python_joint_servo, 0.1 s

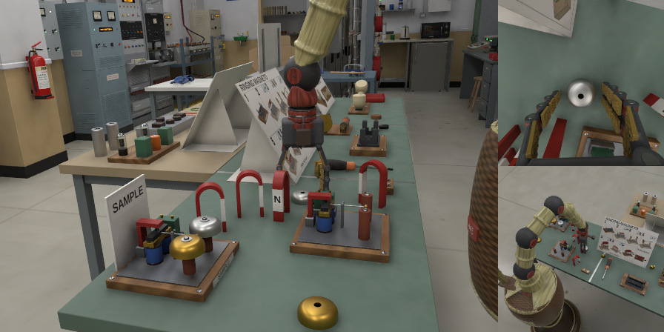R joints 18 26 38 92 1 24 -118, 531 -164 20, 0 0 -100, -99 -15 0, 80. Torso joints 319. Base. Camera 444 798 400, 21 -93 -31, -98 -20 -5
arm.servo_j([0.319, 0.454, 0.663, 1.609, 0.009, 0.412, -2.053])
arm.gripper.move(0.080)
torso.move(0.319)
base.move(0.000, 0.000, 0.000)

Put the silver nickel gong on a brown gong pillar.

arm.servo_j([0.320, 0.456, 0.663, 1.607, 0.009, 0.413, -2.053])
arm.gripper.move(0.040)
